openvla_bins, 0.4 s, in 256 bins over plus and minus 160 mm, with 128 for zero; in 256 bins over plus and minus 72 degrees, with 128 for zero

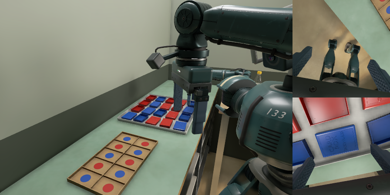R 319 23 1302, 0 94 34, 46 -30 84, 110. L 94 42 428, 0 94 34, -18 -33 93, 110. Base. Camera 549, 0 -94 -34

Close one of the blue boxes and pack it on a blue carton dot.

121 159 137 128 128 128 255 128 128 128 128 128 128 255 128 128 128
